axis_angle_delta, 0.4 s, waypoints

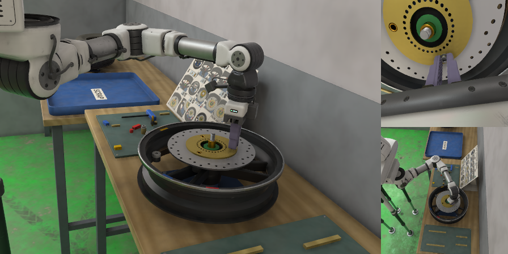R 709 -76 138, 0 0 -100, 68 74 0, 11. Base. Camera 249 -801 541, 38 83 -40, 92 -38 8

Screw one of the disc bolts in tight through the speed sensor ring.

position: 0.1 0.0 -0.1; rotation: 0.01 -0.08 1.00 4.9; gripper: 2.6
